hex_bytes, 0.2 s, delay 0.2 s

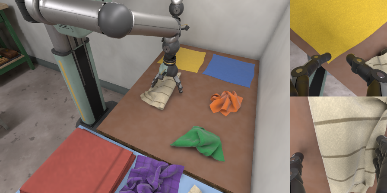R 106 602 690, 0 100 -1, -89 0 45, 126, tips 0 -76 145, 23 74 147, 0 75 146, -23 74 146. L 158 531 956, 1 100 1, 31 1 -95, 27, tips 0 23 145, 23 -102 129, 0 -21 147, -23 -103 129. Base. Camera 1429, -1 70 71, 100 2 0

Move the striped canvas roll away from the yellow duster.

8057FB7F080080080013A8008648018007A28018007A08018007A7801800800800800800800CAE800800800800800800800800800800800800800800800
